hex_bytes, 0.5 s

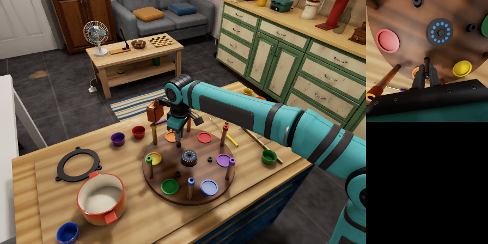R 4 639 604, 0 100 0, -43 0 -90, 11. Camera 726, 2 68 73, 100 -3 0

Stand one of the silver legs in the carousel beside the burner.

7FB806810800800800BDC
